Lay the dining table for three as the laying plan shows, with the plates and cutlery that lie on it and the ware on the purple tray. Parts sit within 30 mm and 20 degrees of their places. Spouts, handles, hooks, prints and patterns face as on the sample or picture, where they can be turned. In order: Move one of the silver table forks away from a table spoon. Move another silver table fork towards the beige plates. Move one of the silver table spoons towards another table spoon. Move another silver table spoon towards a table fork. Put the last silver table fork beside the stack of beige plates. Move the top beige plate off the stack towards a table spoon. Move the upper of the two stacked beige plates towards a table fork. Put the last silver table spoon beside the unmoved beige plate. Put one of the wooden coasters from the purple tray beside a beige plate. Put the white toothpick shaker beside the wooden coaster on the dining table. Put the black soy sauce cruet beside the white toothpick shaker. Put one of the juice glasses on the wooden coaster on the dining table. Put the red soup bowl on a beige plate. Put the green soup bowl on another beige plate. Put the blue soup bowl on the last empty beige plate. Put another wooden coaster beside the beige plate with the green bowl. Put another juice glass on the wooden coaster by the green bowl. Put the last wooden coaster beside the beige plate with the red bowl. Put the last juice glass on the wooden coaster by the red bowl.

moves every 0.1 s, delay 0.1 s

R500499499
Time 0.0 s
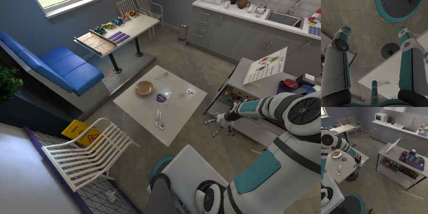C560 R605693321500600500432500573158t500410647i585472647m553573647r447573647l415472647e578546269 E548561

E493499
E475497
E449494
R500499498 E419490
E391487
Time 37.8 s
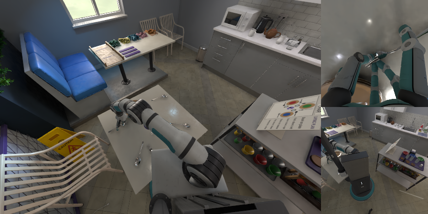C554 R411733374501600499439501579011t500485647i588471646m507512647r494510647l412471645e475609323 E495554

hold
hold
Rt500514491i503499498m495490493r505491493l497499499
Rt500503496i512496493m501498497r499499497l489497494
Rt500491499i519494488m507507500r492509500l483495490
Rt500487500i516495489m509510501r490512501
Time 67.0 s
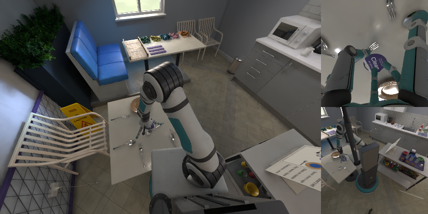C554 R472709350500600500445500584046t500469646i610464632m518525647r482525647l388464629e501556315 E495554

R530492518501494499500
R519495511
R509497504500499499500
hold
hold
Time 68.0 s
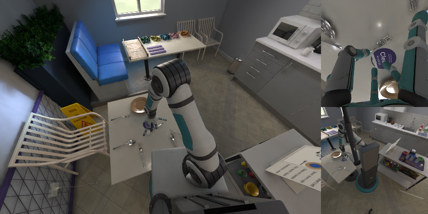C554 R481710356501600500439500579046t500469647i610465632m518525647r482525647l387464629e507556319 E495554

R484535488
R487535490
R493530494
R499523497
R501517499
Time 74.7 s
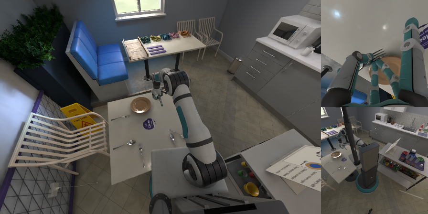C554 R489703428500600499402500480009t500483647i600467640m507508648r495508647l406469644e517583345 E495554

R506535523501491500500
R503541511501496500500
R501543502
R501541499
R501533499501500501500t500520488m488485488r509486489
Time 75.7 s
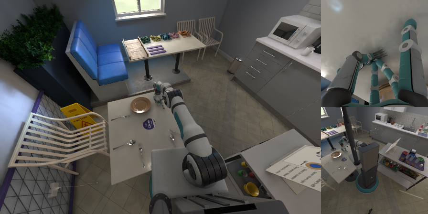C554 R491733436500600500405500468009t500483647i598468641m507508648r495508647l406469644e517618352 E495554

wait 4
Rt500514492i503499498m492490492r506491493l494498496
Rt500504496i504499497m499499496r499500497l488497492
Rt500494499i509497493m508512501r490512501l484495488
Rt500490500m511515501r489515501l486496489
Rt500489501i508497493m509512501r490514501
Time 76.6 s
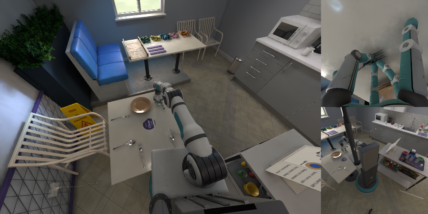C554 R491733436500600500405500468019t500481646i601467639m510513647r490513646l394466636e517618352 E495554

Ri506498495r495507500
Rt500498500m501502499l497499497
hold
Ri504499497
Ri504499497l498499498
Ri504499497
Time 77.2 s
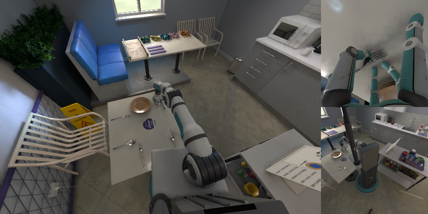C554 R491733436500600500405500468040t500472647i606465635m516522646r484523647l389464631e517618352 E495554

Ri504499496
Ri504499496
R501492498t500497500m502503500r498503500
R501481498t500494500m504506500r496505500
R497469498500499500500
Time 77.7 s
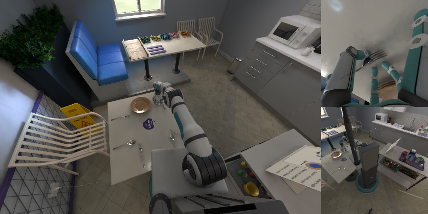C554 R491732436500600500405500468041t500471647i612464630m517523646r483523647l387463629e517616352 E495554

R492460497500497500500
R481461493500492499500
R467471489500487499500
R457480486501483498500
R454483485501482498500
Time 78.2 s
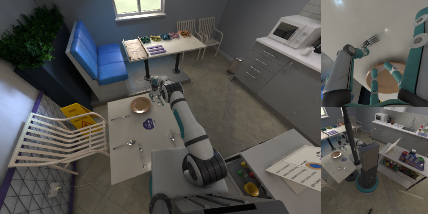C554 R484716434501600501408501460053t500466647i612464629m520528646r480528647l387463629e512602349 E495554

R454483485501482499500
R455482486501482499500
R456482486501483499500
R457483485501483499500
R462485487501485499500
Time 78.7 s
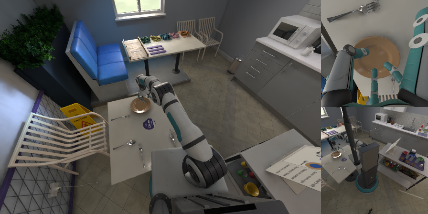C554 R457706426503600504429505430053t500466647i612464629m520528646r480528647l387463629e501599343 E495554

R471488490501489500500
R483493494501493500500
R494496497
R500498498
hold
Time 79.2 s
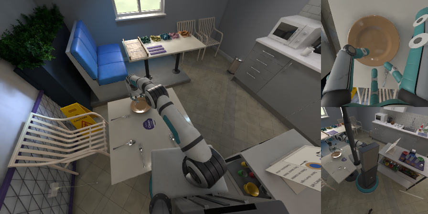C554 R444701422504600506443507418053t500466647i612464629m520528646r480528647l387463629e495600339 E495554

hold
R495508491
R489517483
R484524478
R482527476
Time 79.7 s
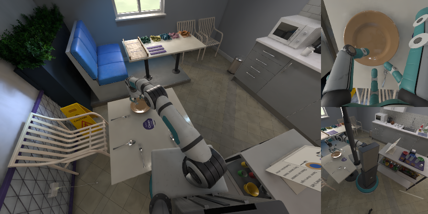C554 R441705418504600506443507418053t500466647i612464629m520528646r480528647l387463629e493600338 E495554

R481529474
R483529475
R489530483
R495530492
R499523497
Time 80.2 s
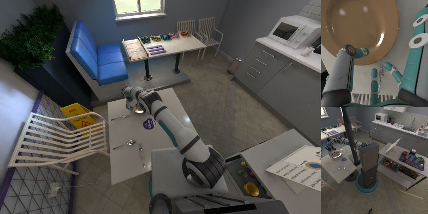C554 R432721407504600506443507418053t500466647i612464629m520528646r480528647l387463629e487607335 E495554

R501515498
R501506499
hold
hold
hold
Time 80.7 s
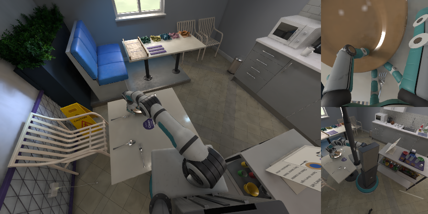C554 R431729406504600506443507418053t500466647i612464629m520528646r480528647l387463629e486614335 E495554

Rt500504500m498498500r503497500
Rt500505500m497496500r503496500
R502499499t500505500r503495500
Rt500505500m498496500r503495500
Rt500501500m497496500r503495500
Rt500499500m497496500r504495500
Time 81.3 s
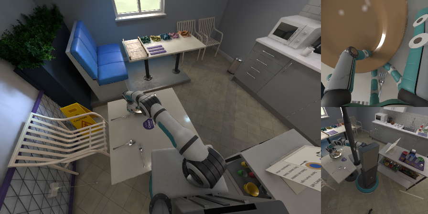C554 R431729406504600506443507418042t500472647i612464629m517524646r483523647l387463629e486614335 E495554

Rm501500500r504495500
Rt500504499m499498499r502498499l501500500
Rt500514494i496501503m494492495r505493495l503501502
Rt500518492i494502505m491488494r507490493l505502504
Rt500510495m495492496r504492495l503501503
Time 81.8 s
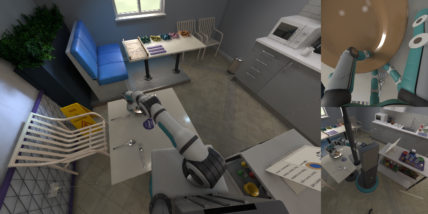C554 R431729406504600506443507418033t500476645i610464631m515522646r487519646l391465633e486614335 E495554

Rt500502500i496501503m498494498r501494498
R501500499t500502500i497501503r500494498
R501499499498500501500t500504499i497501503m499494498
R501498499t500505498i496501503m498493497r502493497
R502497499498500501500
